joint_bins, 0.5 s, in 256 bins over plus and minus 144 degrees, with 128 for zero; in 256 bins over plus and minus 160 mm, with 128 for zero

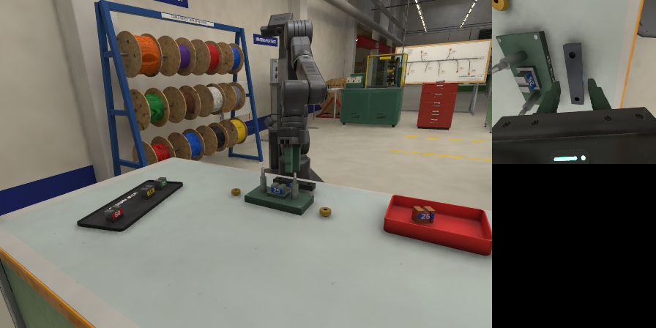R joints 5 15 101 -3 52 -55, 468 -108 987, 22 -6 -97, -76 61 -21, 44. Torso joints 391. Base. Camera 1241 -298 1257, -95 6 -30, 8 100 -5

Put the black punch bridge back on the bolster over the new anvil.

129 136 122 130 137 126 101 128 128 128 128
